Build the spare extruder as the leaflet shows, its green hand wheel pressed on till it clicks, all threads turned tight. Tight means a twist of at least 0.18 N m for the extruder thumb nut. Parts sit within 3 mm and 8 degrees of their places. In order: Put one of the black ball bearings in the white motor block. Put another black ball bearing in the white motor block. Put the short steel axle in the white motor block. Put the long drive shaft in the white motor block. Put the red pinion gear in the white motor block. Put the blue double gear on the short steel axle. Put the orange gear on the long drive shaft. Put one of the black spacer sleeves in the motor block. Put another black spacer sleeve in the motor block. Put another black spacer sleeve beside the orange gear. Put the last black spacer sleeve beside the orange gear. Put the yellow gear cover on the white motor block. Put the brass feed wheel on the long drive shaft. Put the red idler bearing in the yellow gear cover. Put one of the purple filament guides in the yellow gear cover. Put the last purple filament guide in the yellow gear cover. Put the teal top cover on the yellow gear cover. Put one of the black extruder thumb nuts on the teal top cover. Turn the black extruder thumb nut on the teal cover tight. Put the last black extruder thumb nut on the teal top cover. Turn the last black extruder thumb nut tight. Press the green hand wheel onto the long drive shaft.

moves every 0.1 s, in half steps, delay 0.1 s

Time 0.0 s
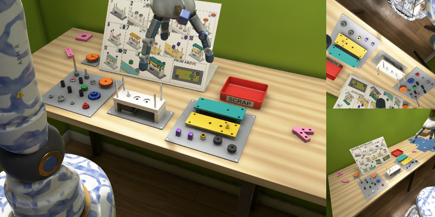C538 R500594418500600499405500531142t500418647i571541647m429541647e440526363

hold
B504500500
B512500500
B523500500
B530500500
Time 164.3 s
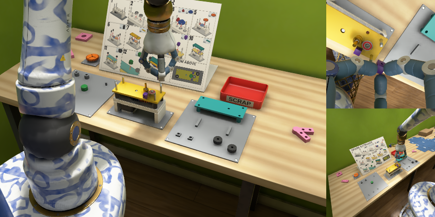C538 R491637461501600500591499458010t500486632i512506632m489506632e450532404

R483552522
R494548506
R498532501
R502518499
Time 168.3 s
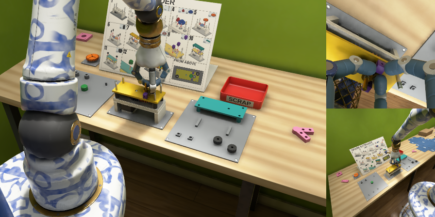C538 R486652468500600500591500458013t500484632i513507632m489506632e451537415

R499464498m498501501
hold
Ri500501500m499501500
hold
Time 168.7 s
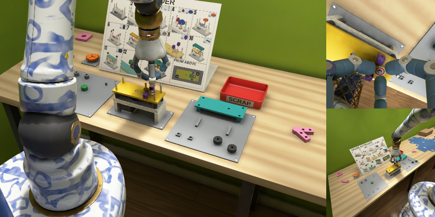C538 R486647468500600500591500458016t500483632i514507632m486507633e450535411

R503496501t500498500i502502500m497502500
R514482501500492500500t500492500i507504500m493504500
R531468501500478500500t500486501i512507500m488507500
R562466498500456500500t500484503i515509504m485509504
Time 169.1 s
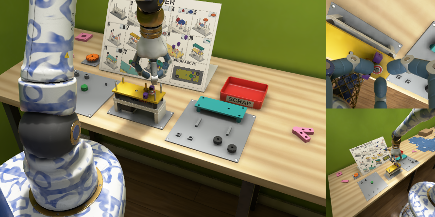C538 R488644468500600500593500462024t500479632i517510632m483510632e451535411

R591472500500438500500t500485508i517509511m484510511
R608484501500428500500t500484512i517509513m484509513
R613492503499424498500t500483511i516509510m484509510
R613500503499424498500
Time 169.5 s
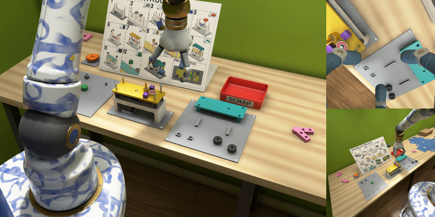C538 R506639468499600500600501506068t500459643i537521644m463521644e458537412

R612508501501424497500t500493502
R608524502502424499500
R600542501502424499500t500498499i501501500
R583566502501424497500
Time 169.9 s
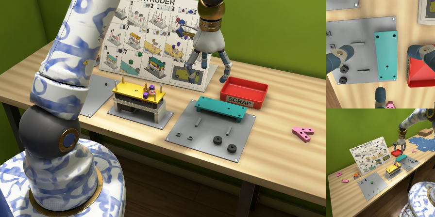C538 R529643468499600500582501557086t500449647i544526647m456526647e473545417

R559582502501428497500t500499500
R533582501501442497500
R516574500501460497500
R503550501502480499500
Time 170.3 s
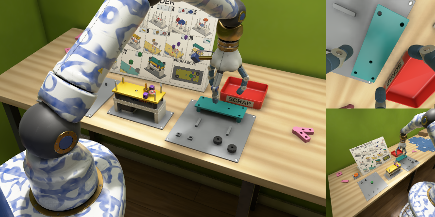C538 R540659468499600500548501588087t500448646i545526647m455526647e486556420

R498530501500492500500
R500514500
hold
hold
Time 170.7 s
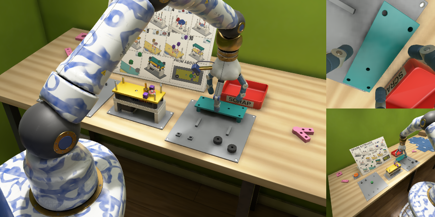C538 R540665469499600500543501590087t500448646i545526647m455526647e489559421

hold
R500502500
R501506502502500499500
R502510503
R501512502
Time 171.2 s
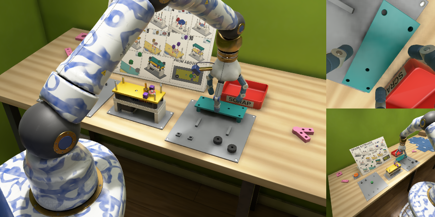C538 R540665469500600500543500590087t500448646i545526647m455526647e489560421

R500512500
R500510500
R500510500
R500512500
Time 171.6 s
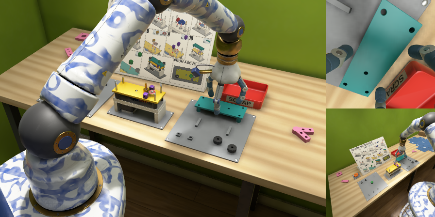C538 R540668469500600500543500590087t500448646i545526647m455526647e489561422

R500510500
R502506499
hold
hold
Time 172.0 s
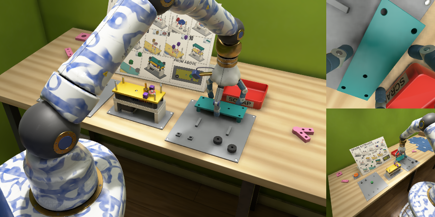C538 R541670469500600500543500590087t500448646i545526647m455526647e490562422

hold
R500500500t500505500i496498500m504498500
R500502500i496497500
Rt500505500i496497500m504498500
Rt500505500i496497500m504497500
Rt500499500i500499500m504497499
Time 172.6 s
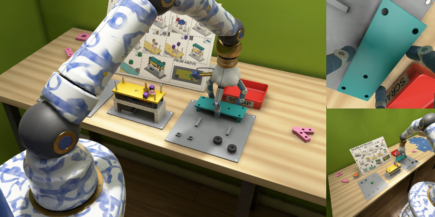C538 R541670469500600500543500590079t500452647i541524647m459524647e490562423

Rt500499500
Rm504497498
Rt500505500i496498500m502498500
Rt500511499i489494499m508495500
Rt500516497i483490496m514492498
R500498500t500516497i484489496m516490497
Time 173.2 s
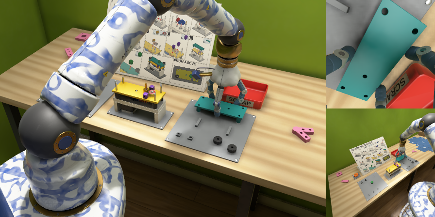C538 R541670469500600500543500590076t500452647i539523647m462523646e490562423

R500488500t500517497i487489496m514488496
R497470499t500517497i491489498m511487497
R496442500t500516497i492489498m509487497
R490418499i493488498m508486497
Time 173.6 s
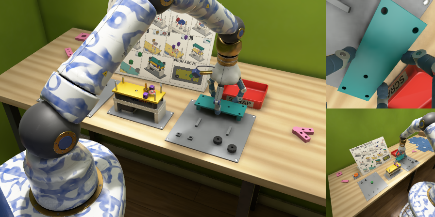C538 R541667469500600500543500590067t500454646i532522645m468523646e489561422

R479402496
R462396495499500498500
R439408492i494488497m507486497
R418422490500500500500
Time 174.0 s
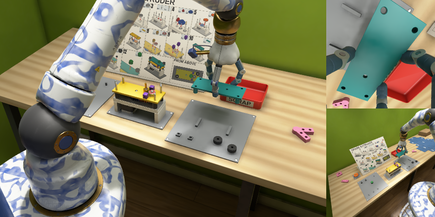C538 R536648468501600501543499590067t500453646i532521646m467521646e482551417

R401442489
R392462487i495488498m507486497
R385478486
R382488486i496488498m506486497
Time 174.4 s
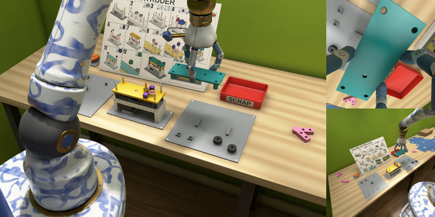C538 R517636466502600501543498590067t500452646i532520646m467521646e468539409

R380494485498498501500
R382500486i497488498
R383504487
R388506487
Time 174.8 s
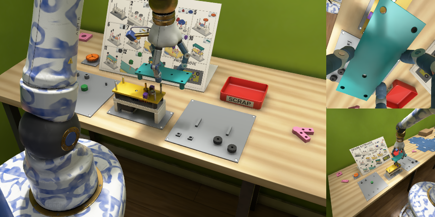C538 R493634463502600501542498591068t500452646i533520646m467520646e456532400

R405506489
R428508492
R459514497
R486518499501500502500
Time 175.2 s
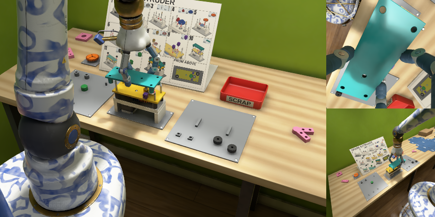C538 R474635461502600501542499591068t500451646i533520646m467520646e449529395

R499516498
R502510499
R500504500
hold
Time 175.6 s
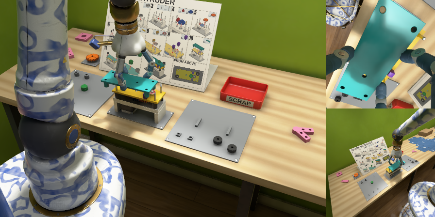C538 R472638461502600501542498591068t500451646i533520646m467520646e449529396

hold
hold
R503498505
R505498509
R506500510
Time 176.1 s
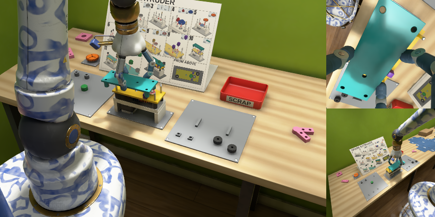C538 R472638461501600501542499591068t500451646i533520646m467520646e449530396

R506500510
R506500510
R508498509
R508498509
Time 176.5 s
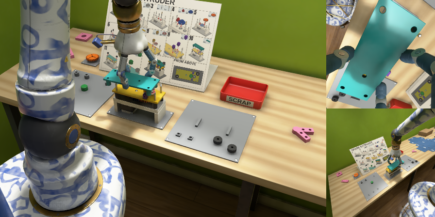C538 R473639463501600501542499591068t500451646i533520646m467520646e450530398

R506500510
R505500509
R505500509501500502500
R506498510
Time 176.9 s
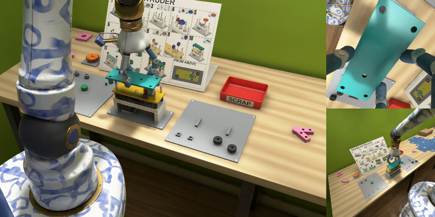C538 R474639465501600501542499591068t500451646i533520646m467520646e451531400

R506498510
R506500510
R505500509
R506500510i498488498
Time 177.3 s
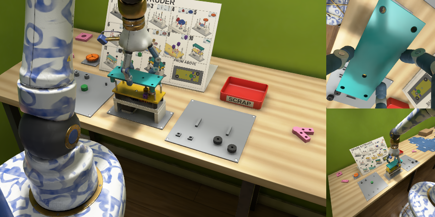C538 R476639468501600501542499591068t500451646i533520646m467520646e452532402

R506498510
R506500510
R505500509
R503502505
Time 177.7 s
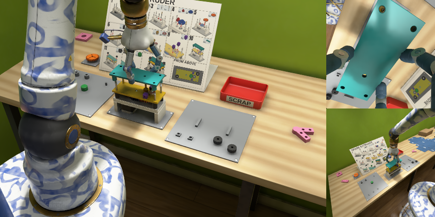C538 R477639470501600501542499591068t500451646i534519646m467520646e453532403

R501506502
R500508500
R500508500
R500508500
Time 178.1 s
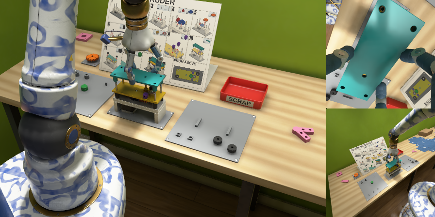C538 R477640470501600501542499591068t500451646i534519646m467520646e453533404

R500508500
R500510500498500501500
R502508499
R502506499
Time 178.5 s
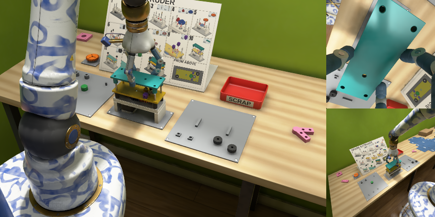C538 R477642470500600501542499591068t500451646i534519646m467520646e454533406

R502502499
hold
R501500502
R499502503
R498502501
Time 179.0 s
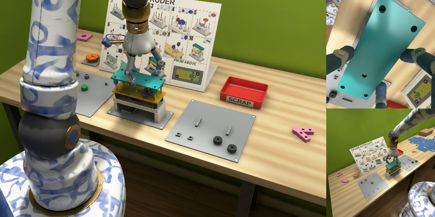C538 R477643470500600501542500591068t500451646i534519646m467520646e454534406

R497500499
R498500497
hold
R501500497
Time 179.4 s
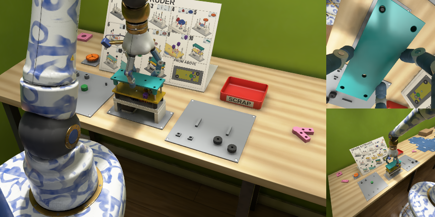C538 R477643470500600501542499591068t500451646i534519646m467520646e454534406

R502502499
hold
R500504500
R500504500
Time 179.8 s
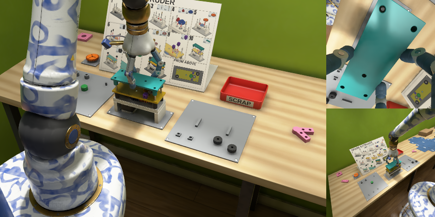C538 R477644470500600501543499590068t500451646i534519646m467520646e454534406

R500506500
R500508500
R500510500
R500510500
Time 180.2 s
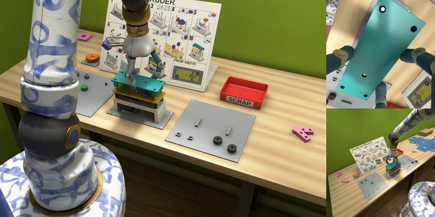C538 R477645470500600501542499591068t500451646i534519646m467520646e454534407

R500508500
R500508500
R500510500
R502510499
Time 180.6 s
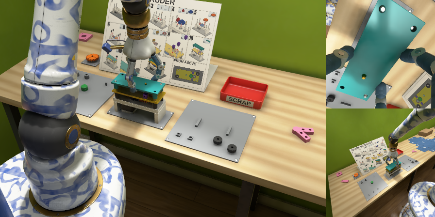C538 R477647470500600500542500591068t500451646i534519646m467519646e455535408

R502510499
R499508498
hold
hold
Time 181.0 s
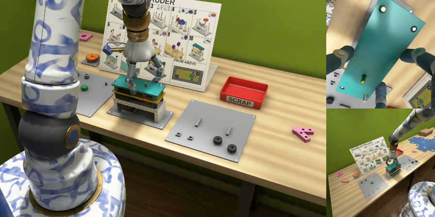C538 R477649470500600501542499591068t500451646i534519646m467520646e455535409

hold
R500506500t500510499i498495499m503494499
Rt500501500i499500500m500500501
Rt500499500i501501501m499500501
Rt500498500i502501501m498500501
R501488497t500498500i503500501m498500500
R499470498t500498500i503500500m497501500
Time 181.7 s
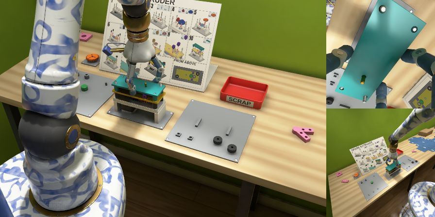C538 R477649470500600500542500591071t500449646i534521646m466521647e455535410

R500472500t500496500i510504500m490505500
R500488500t500497500i511506500m489505500
Rt500500501i508505500m491504500
Rt500502500
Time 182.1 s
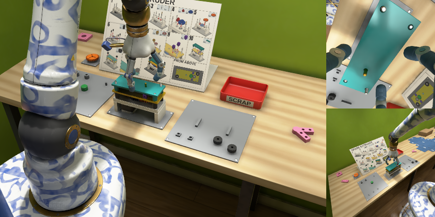C538 R477645470500600501542499591084t500445646i542524647m459524647e455534407

R502496499t500504500i497499500m503498500
R507480496500498500500t500508500i491495498m509495497
R518462487500494500500t500512496i490494495m510494495
R545460466500486500500t500512494i490494492m510494491
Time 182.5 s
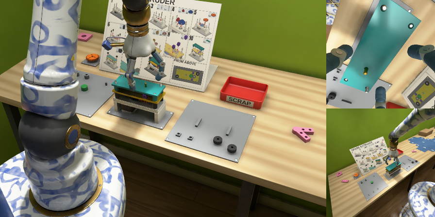C538 R478644470500600500542500591083t500449647i543525647m458524646e454534406

R574472449500480500500t500511490i489494487m511494488
R589492438500478500500t500512489i490495490m509495491
R591508437499476498500t500509496i497498500m503499500
R592520436499476498500t500498502i500500498m500500498
